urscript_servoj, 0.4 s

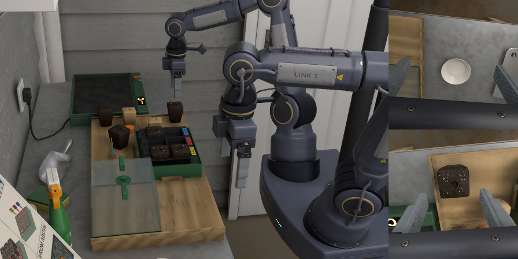R joints 55 12 29 91 -25 71 -19, 377 -472 160, 0 -1 -100, 2 100 -1, 68. L joints -26 3 -10 93 -19 90 18, 375 215 289, 0 0 -100, 0 100 0, 110. Torso joints 522. Camera 640 1012 822, -19 -86 -48, -98 20 4
servoj([0.9528, 0.2024, 0.4993, 1.5873, -0.4415, 1.2379, -0.3314]) # right
rq_move(97) # right
servoj([-0.4561, 0.0559, -0.1670, 1.6209, -0.3260, 1.5703, 0.3065]) # left
rq_move(0) # left
set_torso([0.522])

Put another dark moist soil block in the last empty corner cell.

servoj([0.9499, 0.2658, 0.4681, 1.6621, -0.4864, 1.1083, -0.2935]) # right
servoj([-0.4563, 0.0547, -0.1668, 1.6218, -0.3262, 1.5705, 0.3068]) # left
